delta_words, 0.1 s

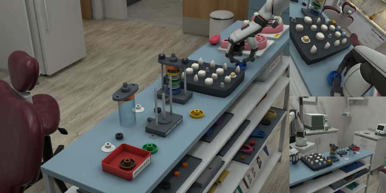R 395 782 1785, -1 100 -6, -100 0 8, 2, tips 24 48 154, 26 81 156, 9 62 101, -14 57 89, -30 56 81. Base. Camera 802, -2 46 89, 100 5 0

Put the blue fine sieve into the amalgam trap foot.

R up 38 close 2t501505499i501496498m500500496r500501496l500501497 B500500500
